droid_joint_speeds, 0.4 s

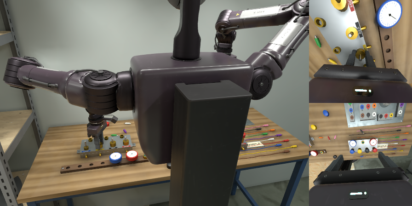R joints -12 132 26 117 -75 40 137, 405 -314 344, 0 0 -100, 0 -100 0, 110. L joints 99 59 -126 111 -62 -5 -154, 408 281 53, 0 0 -100, -91 41 0, 29. Torso joints 775. Base. Camera -478 201 673, 89 -19 -42, -21 -98 1

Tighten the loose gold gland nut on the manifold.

[0.00, 0.00, 0.00, 0.00, 0.00, 0.00, 0.00, 0.00, -0.01, 0.00, 0.02, 0.00, -0.01, 0.00, 0.09, 0.65, 0.000, 0.000, 0.000, 0.000]
